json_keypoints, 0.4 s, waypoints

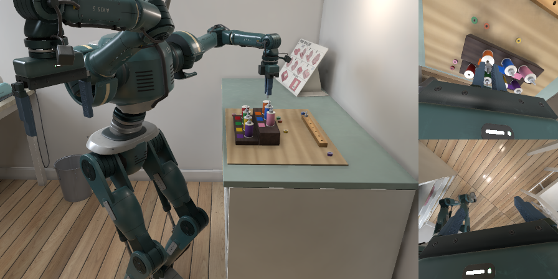R 340 -486 338, 0 0 -100, 0 -100 0, 110. L 293 489 160, 0 0 -100, 70 -71 0, 16. Base. Camera 934 -822 568, -54 74 -40, 81 59 0
{"right": {"points": [340.0, -485.9, 458.0, 339.9, -420.9, 338.0, 339.9, -550.9, 338.1]}, "left": {"points": [293.0, 489.3, 279.8, 305.7, 476.5, 159.9, 280.6, 502.1, 159.8]}, "base": [0.0, 0.0, 0.000]}

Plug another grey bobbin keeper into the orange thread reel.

{"right": {"points": [340.0, -485.8, 458.1, 339.9, -420.8, 338.1, 340.0, -550.8, 338.1]}, "left": {"points": [290.2, 487.3, 276.8, 301.5, 475.6, 156.9, 279.4, 498.4, 156.8]}, "base": [-0.5, -0.1, 0.001]}
